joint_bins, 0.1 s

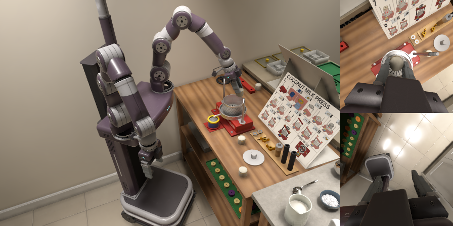R joints 31 -7 27 124 0 36 -31, 282 -320 976, 1 0 -100, -1 -100 0, 78. L joints 22 11 20 113 26 16 -44, 454 321 977, 40 3 -92, 4 -100 -2, 35. Torso joints 679. Base. Camera 741 -895 1831, -40 67 -63, 89 44 -11

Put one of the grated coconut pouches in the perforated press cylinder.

128 128 128 128 128 128 128 213 126 128 130 128 130 125 127 85 128 128 128 128
